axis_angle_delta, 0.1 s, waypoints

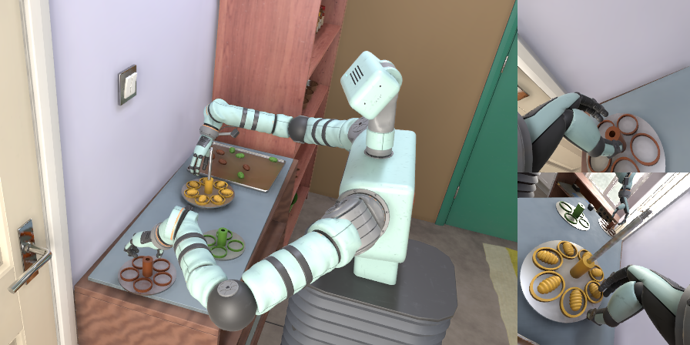R 589 -260 76, 2 0 -100, 19 98 1, 33, tips 13 17 105, 18 62 106, 3 62 106. L 551 209 86, 7 -36 -93, -98 -21 0, 45, tips 13 -10 104, 18 -68 106, 4 -68 105. Base. Camera 94 1142 948, 18 -85 -50, -95 -27 12

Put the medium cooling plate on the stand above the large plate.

right position: -1.2 -9.4 -0.5; rotation: -0.14 -0.83 -0.55 5.2; gripper: 3.6; thumb: 0.0 -0.2 0.0; index: 0.0 0.1 0.0; middle: 0.0 0.1 0.0
left position: 0.0 -0.1 0.0; rotation: 0.70 -0.04 -0.71 0.4; gripper: 4.5; thumb: 0.0 0.0 0.0; index: 0.0 -0.1 -0.1; middle: 0.0 0.0 0.0
base: 0.0 0.0 0.0
